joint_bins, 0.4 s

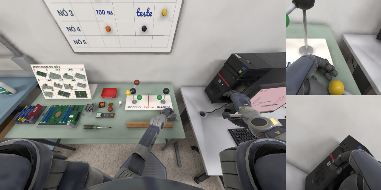R joints 107 92 -125 106 -46 -21 128, 433 -517 1023, 51 -23 -83, 83 -14 54, 53, tips 15 13 124, 24 81 125, 6 81 125, -10 41 66, -21 39 59. L joints 86 -31 -106 64 -10 -23 35, 426 -235 824, 1 -70 -71, -100 -5 3, 47, tips 15 -16 124, 24 -78 125, 6 -77 125, -10 -40 66, -21 -40 59. Torso joints 659. Base. Head 0 53. Camera 106 -3 1513, 61 0 -80, 0 -100 0

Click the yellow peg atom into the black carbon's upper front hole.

128 128 128 128 128 128 128 139 128 128 128 128 128 128 128 128 128 128 128 128 128 128 128 130 127 127 124 128 131 127 37 128 117 128 128 138 128 128 138 128 128 128 128 128 128 128 128 128 128 128 128 128
